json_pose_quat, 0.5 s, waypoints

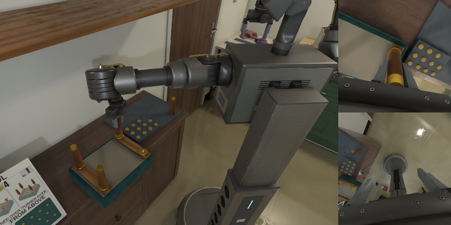R 381 -70 581, 0 0 -100, 0 -100 0, 110. L 205 621 192, 0 0 -100, 83 -56 0, 32. Base. Camera -652 525 970, 76 -14 -64, -14 -99 6
{"right": {"position": [0.381, -0.070, 0.581], "rotation": [0.000, 1.000, 0.000, 0.000], "gripper": 0.110}, "left": {"position": [0.205, 0.621, 0.192], "rotation": [0.000, -0.883, -0.469, 0.001], "gripper": 0.032}, "base": [0.000, 0.000, 0.000]}

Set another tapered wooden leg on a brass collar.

{"right": {"position": [0.381, -0.070, 0.582]}, "left": {"position": [0.205, 0.622, 0.180], "rotation": [-0.002, -0.885, -0.466, 0.000], "gripper": 0.000}}
